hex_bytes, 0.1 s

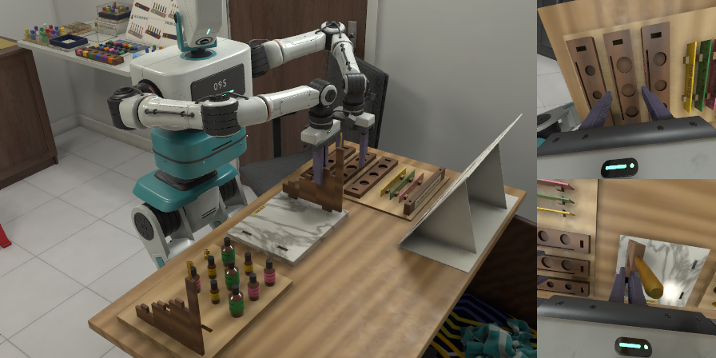R 121 804 1370, 0 100 0, -60 0 -80, 8. L 238 870 1594, 0 100 0, 79 0 -61, 69. Base. Camera 922, -2 51 86, 100 3 0

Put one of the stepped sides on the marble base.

8017FF80B800800800FF3800800800800800800753800800800
